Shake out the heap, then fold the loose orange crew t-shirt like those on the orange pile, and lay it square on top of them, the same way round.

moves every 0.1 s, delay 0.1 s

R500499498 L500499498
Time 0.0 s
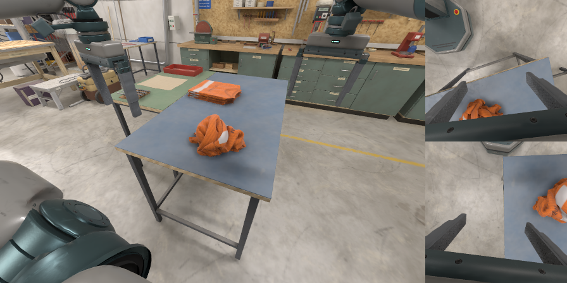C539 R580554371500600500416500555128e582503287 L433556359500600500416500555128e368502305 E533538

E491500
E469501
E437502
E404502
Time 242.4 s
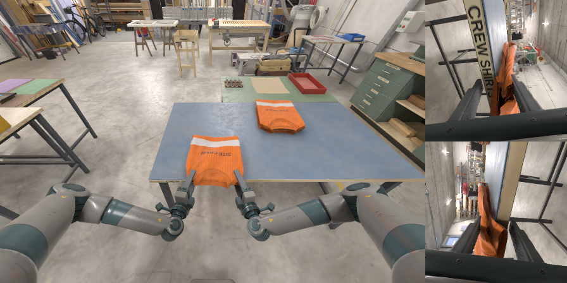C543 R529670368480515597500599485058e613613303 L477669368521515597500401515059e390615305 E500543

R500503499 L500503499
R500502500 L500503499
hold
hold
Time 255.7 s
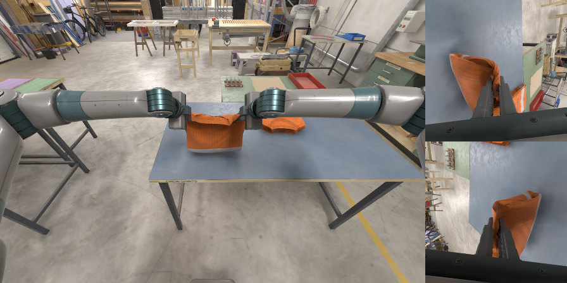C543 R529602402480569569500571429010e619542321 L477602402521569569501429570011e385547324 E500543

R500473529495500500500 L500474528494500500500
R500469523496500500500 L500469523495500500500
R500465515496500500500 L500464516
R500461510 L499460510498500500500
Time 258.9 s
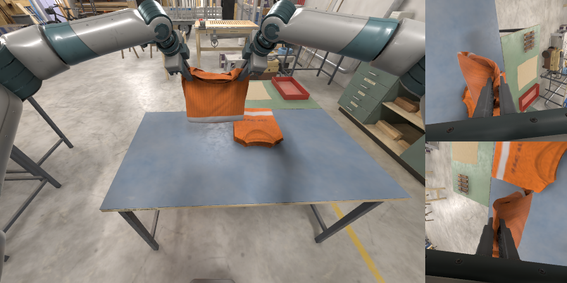C543 R529566419479577560500562421010e611523325 L477566419521577560500439579011e400527329 E500543

B546448493
B545450493
B543452493
B541455494
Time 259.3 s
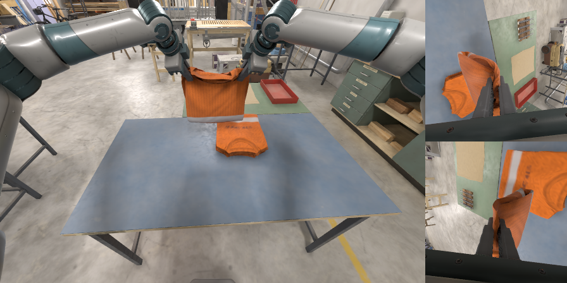C543 R529566418479577560500561421010e610523325 L477566418521577560500439579011e399527329 E500543

B537458494
B533463495
B529468496
B525473496
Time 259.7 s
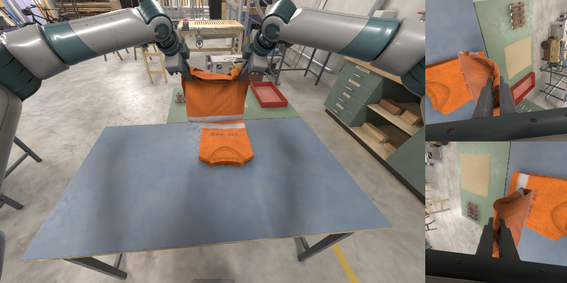C543 R529567418479577560500561421010e609523323 L477566418520577560500439579011e397527327 E500543

R497498497500501499500 B519479497
R498498498 L498499498500501500500 B513485498
B508492499
hold
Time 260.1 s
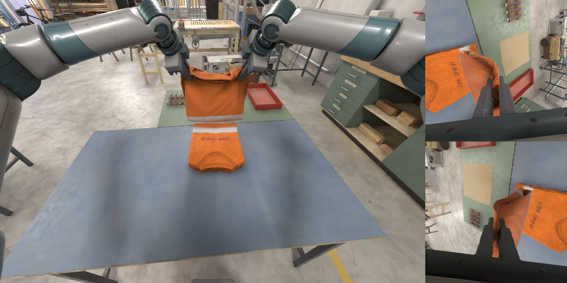C543 R528566418480577560500561421010e607523322 L477567418521577560500439579011e395527326 E500543

hold
hold
hold
hold
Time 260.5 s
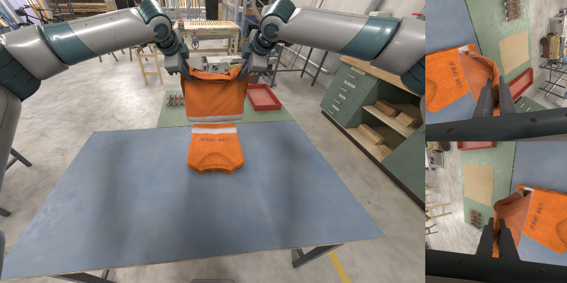C543 R529566418480577561500562421010e608523323 L477566419521577560501438579011e396527327 E500543

hold
hold
hold
hold
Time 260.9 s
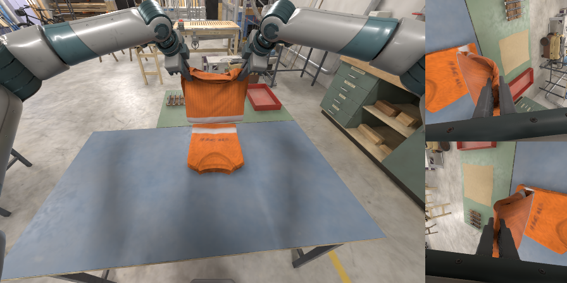C543 R529566418480577560500562421010e607523323 L477567419521577560501439579011e396527326 E500543

hold
hold
hold
hold
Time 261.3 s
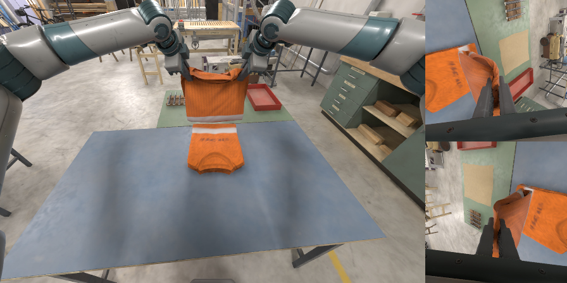C543 R529566418480577560500562421010e607523323 L477566419521577560501439579011e396527327 E500543

hold
hold
R500502510 L500502509
R500505521501499500500 L499505520501499500500
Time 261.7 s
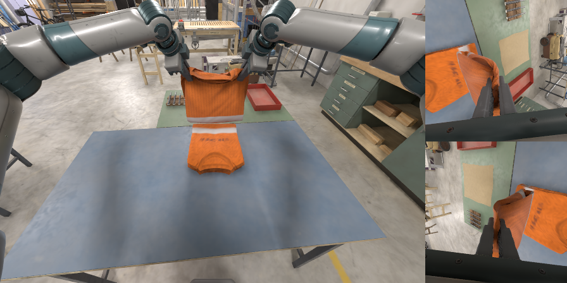C543 R529566419480577560500562421010e607523323 L477566419521577560501439579011e397527327 E500543

R500508530 L499508529
R500508532502499500500 L498508531502499500500
R500507532 L499507530502499500500
R500507530502499501500 L498506528503499500500
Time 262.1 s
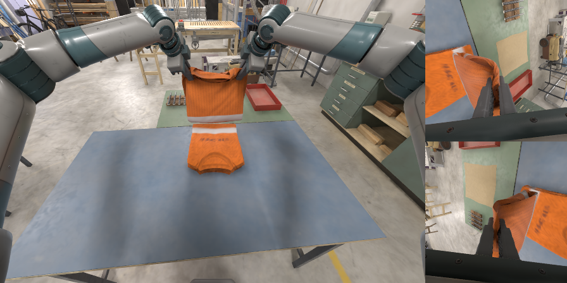C543 R529569429479577561501562422010e601527327 L477570429520577561500438578011e402530330 E500543

R500506530502499501500 L498506528
R500507529e476510510 L498507528502499500500
R500509525502500500500e478511510 L499509524
R500512519e482511508 L499512518
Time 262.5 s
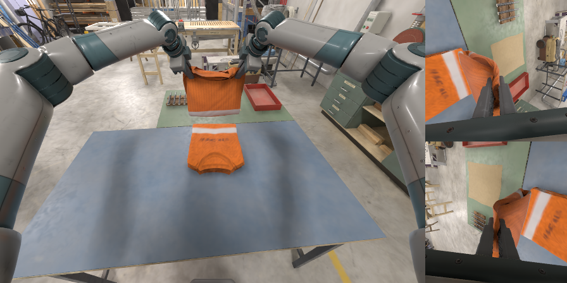C543 R529572440478576562501563423010e594531331 L476572440520575562499436577011e409534333 E500543

R500515514 L499513513
R500514512 L500514512
R500514511 L500515512
R500514511 L500514511
